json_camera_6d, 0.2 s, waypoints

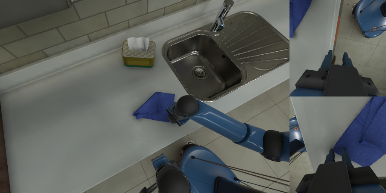R 143 111 694, -4 35 94, -61 -75 26, 25. L 62 274 550, -4 25 97, 45 87 -21, 36. Camera 698, 1 -38 -93
{"right": {"position": [0.143, 0.111, 0.694], "rotation": [-0.792, 0.562, -0.239, -0.610, -0.750, 0.256], "gripper": 0.025}, "left": {"position": [0.062, 0.274, 0.550], "rotation": [0.895, -0.424, 0.142, 0.446, 0.871, -0.206], "gripper": 0.036}}

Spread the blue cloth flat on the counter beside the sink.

{"right": {"position": [0.140, 0.108, 0.696], "rotation": [-0.792, 0.564, -0.236, -0.611, -0.746, 0.265], "gripper": 0.018}, "left": {"position": [0.062, 0.273, 0.551], "rotation": [0.895, -0.424, 0.142, 0.445, 0.871, -0.206], "gripper": 0.036}}
